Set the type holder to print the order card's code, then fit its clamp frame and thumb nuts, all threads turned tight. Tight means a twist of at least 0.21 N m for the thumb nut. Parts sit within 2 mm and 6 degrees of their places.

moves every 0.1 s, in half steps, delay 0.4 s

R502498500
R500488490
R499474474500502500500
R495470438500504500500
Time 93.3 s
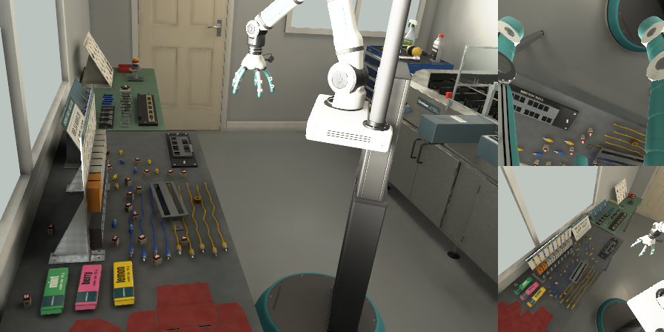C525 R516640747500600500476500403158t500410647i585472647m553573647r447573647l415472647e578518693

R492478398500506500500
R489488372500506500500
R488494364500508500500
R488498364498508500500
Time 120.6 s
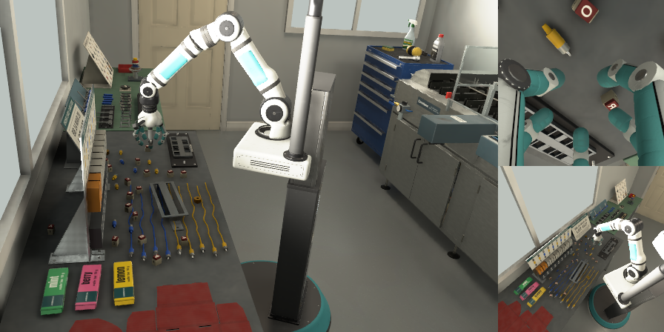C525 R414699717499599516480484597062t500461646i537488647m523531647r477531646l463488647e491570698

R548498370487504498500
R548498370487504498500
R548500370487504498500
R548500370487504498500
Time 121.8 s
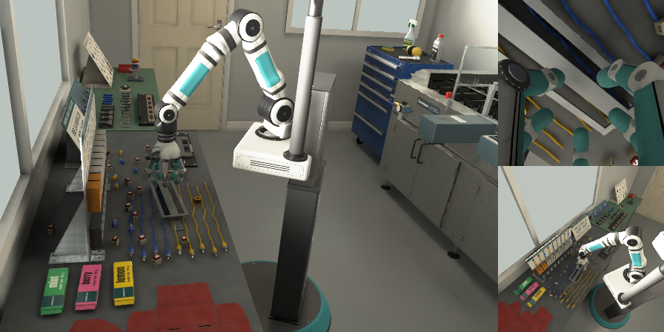C525 R442699634501600494488506599062t500461646i537488647m523531647r477531646l463488647e505564671

R548500368487504498500
R546500368487504498500
R546508370486502500500
R543520379488502500500
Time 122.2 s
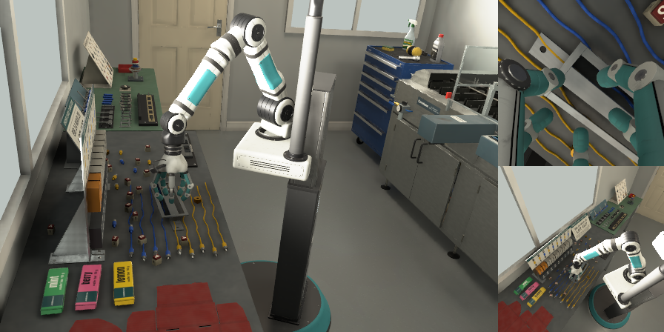C525 R453699605502599486491514599062t500461646i537488647m523531647r477531646l463488647e507567661

R533532411490504500500
R519536446
R506524477
hold
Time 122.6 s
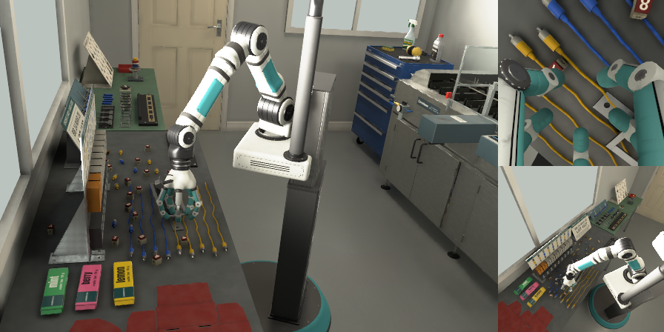C525 R464700572502597477494523597062t500461646i537488647m523531647r477531646l463488647e509572649

hold
hold
hold
hold
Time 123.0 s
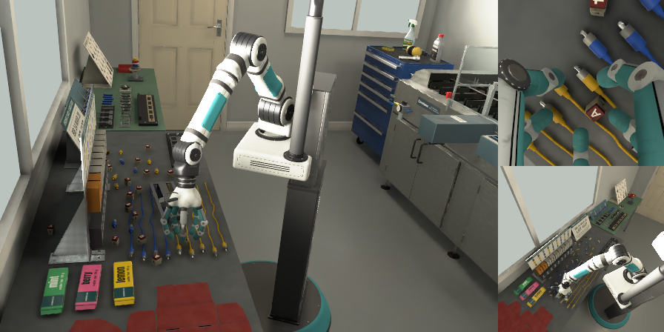C525 R468706559501596474495526596062t500461646i537488647m523531647r477531646l463488647e508578640

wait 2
R502514502t500503500i496502500m498497500r502498500l504501500
R505530503t500505500i495502500m497496500r503496500l505502500
R507532503i495502500
R504522501t500505500i496501500m497496500r503496500l505502500
R502512502t500501500i498501500m499499500r501499500l502501500
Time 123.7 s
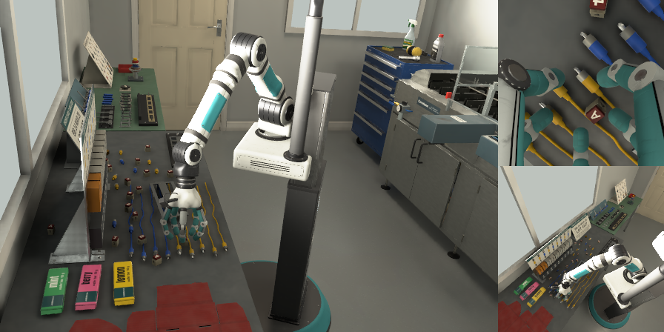C525 R468706559501596473495527596062t500461646i537488647m523531647r477531646l463488647e508578640

Rt500501500i498501500m499499500r501499500l502500500
R500498502
Rt500501499i498501499m499499499l502500499
Rt500501499r501499499
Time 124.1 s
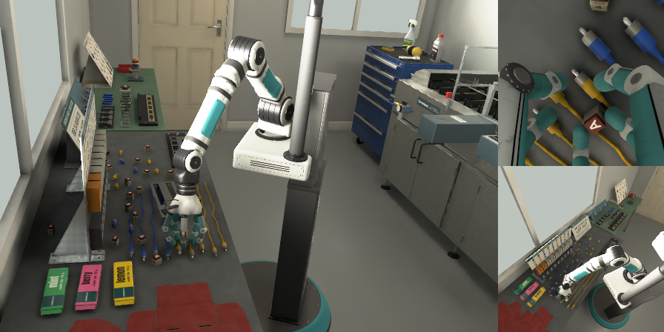C525 R469712559501596473495527596053t500466646i532489647m520528647r480528646l467489647e507581638

Rt500501500r501499500
Rm499499500
R500494502
R501478504
R499458508498496500500
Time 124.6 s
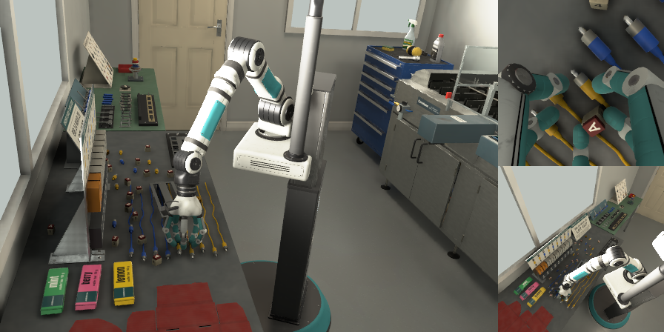C525 R469713559501596473495527596050t500468646i530491647m519526646r480527646l470490646e507581638

R494436536498482500500i501499501l499500501
R488424569500468500500m499500501r501499500
R481442601500454500500
R479472622502442500500
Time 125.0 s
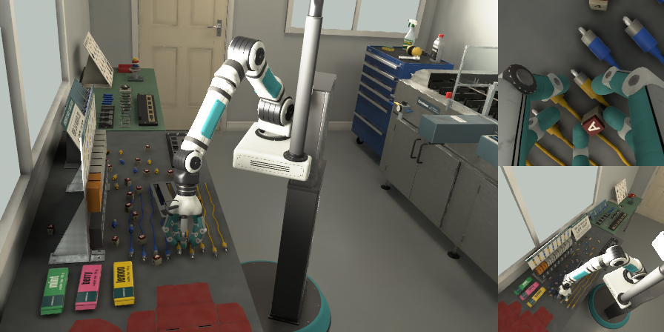C525 R469712559501596473495527596049t500468646i529491646m519526646r481526647l470490646e507580639

R475492632502436500500
R475496634500436500500r502499500
R476498636500434500500m499500499
R476500636502434500500
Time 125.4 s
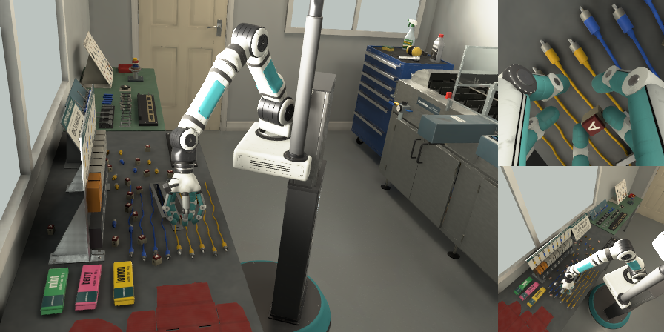C525 R467698572507596473474528592049t500468646i530490647m519526647r481526647l469490647e509571651

R476500636502434500500
R476500636502434500500m499499499
R476500636502434500500m498499499
R477500636502434500500r502500499
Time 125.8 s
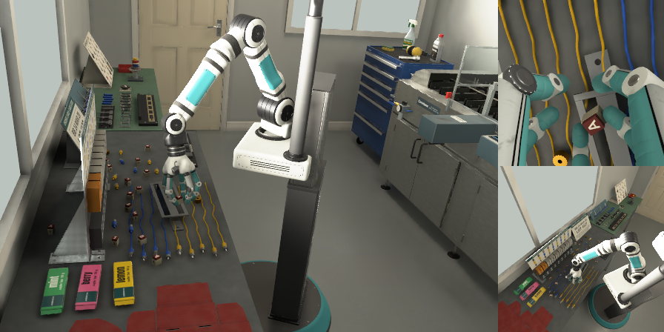C525 R462697597517596478439528574048t500468646i530490647m519526647r481526647l469490647e506566663

R477500636502434502500
R477500636502434502500r502501499
R476498636502434502500
R476500636504434501500m498500500
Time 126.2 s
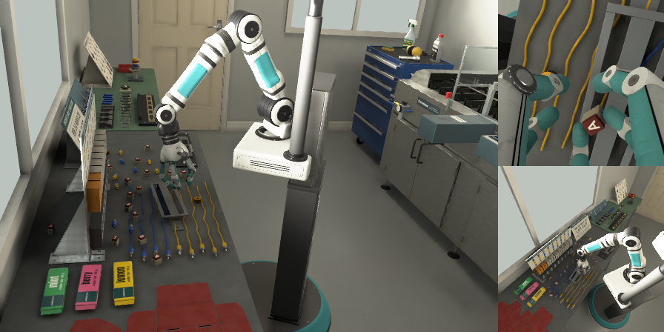C525 R456697630526596490409528531048t500468646i530490647m519526646r481525647l469490647e503565672

R477500636504434501500
R477500636502434500500
R477498636502434500500
R478498638502434502500
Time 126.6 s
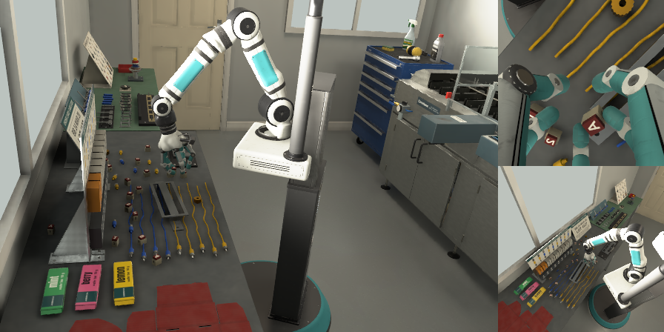C525 R452697656527596501404527490048t500468646i530490647m519526646r481525646l469490647e502564680

R478498638502434502500
R478500638502434502500
R477500636502434502500
R477500636502434502500
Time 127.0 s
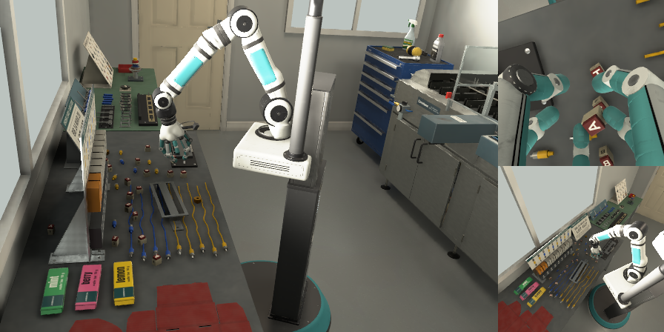C525 R447697685524596514420527446048t500468646i530490647m519526647r481526646l469490647e502563687

R477500634502434502500m497499500
R478502630502438502500
R485512600502452502500r502499500
R491522563502470502500
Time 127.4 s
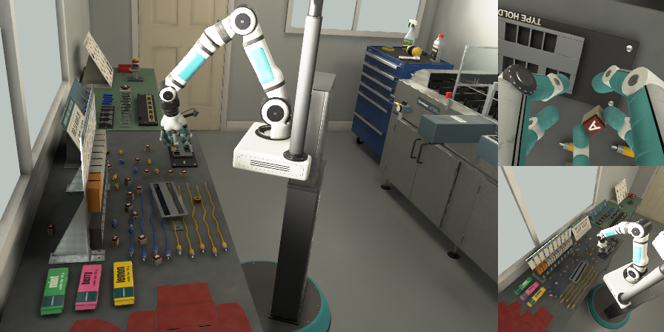C525 R441697718513596524460527412048t500468646i530490647m519526647r481526646l469490647e503563696

R495518527502486502500m498499499
R497506509r502499500
Rm498500499
R502498502500500502500
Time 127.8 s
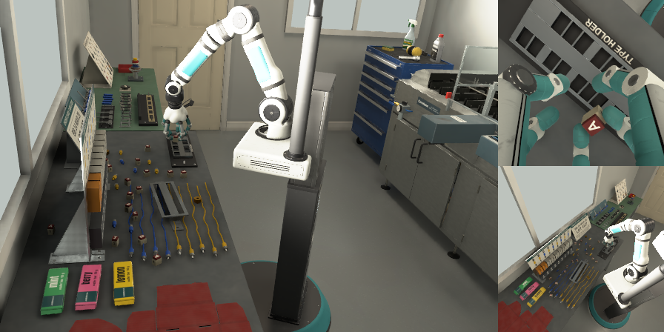C525 R437698743502596527497527404048t500468646i530490647m519526647r481526646l469490647e502564705

hold
hold
R501506496500492500500
R501514494500484500500
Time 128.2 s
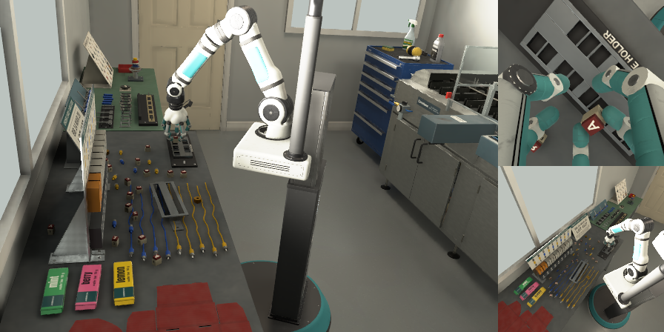C525 R436701748499596527506527404047t500468646i530490647m519525647r481526647l469490647e500565707

R501520496500488500500r502500499
R502520498500494500500
R502520500
R502518500
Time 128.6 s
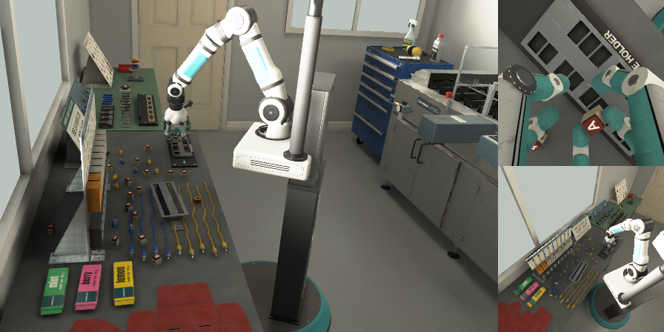C525 R436702748498596527508527404048t500468646i530490647m519526647r481526647l469490647e500565707

R502514502
R502508502
R502504502
R502504500
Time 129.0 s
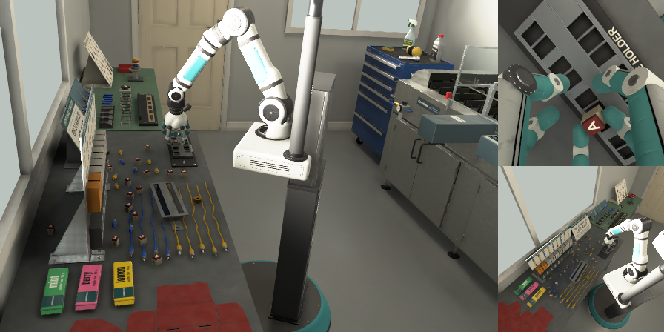C525 R436706747497596527514528405048t500468646i530490647m519526647r481526647l469490647e498567708

Rm497500499
hold
hold
R501500504t500496501i504499500m499504500r499504500l497499500
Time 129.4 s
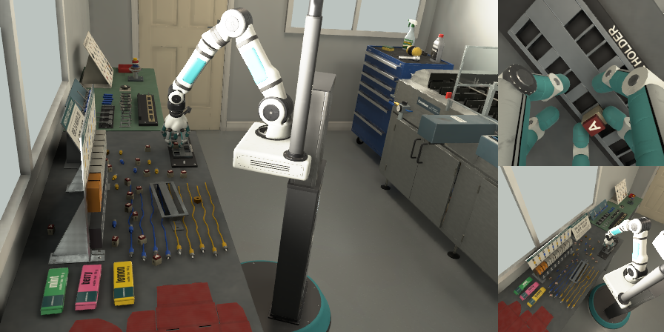C525 R436709747497596527514528405048t500468646i530490647m519526647r482525646l469490647e496568708

R501498506t500493500i507498500m502508500r496508500l494498500
Rm502508500r495508500l494498500
Rm502507500r496505501
R502496502r498501501
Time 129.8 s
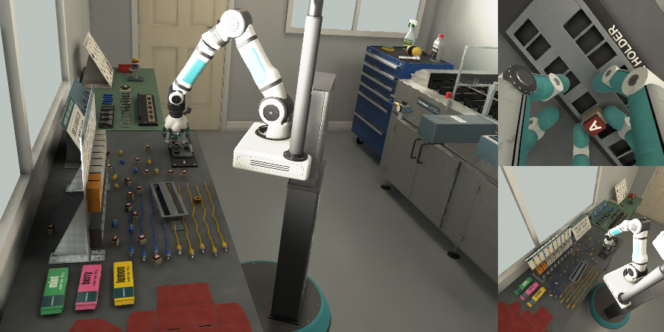C525 R436709747497596527514527405047t500468646i530490647m519525646r482525646l469490647e496568708

R502494502m502503500
R502492500m501500500r500499500
R502486500m501498500
R503474495m500497500
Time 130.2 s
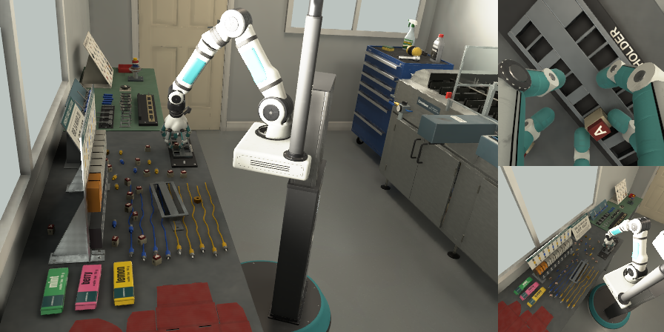C525 R436709748497596527514527405062t500462646i536488647m521532646r478533646l464488647e496568709

R503462485500502500500
R507460446498508500500
R510468407496514499500
R513482380496520499500
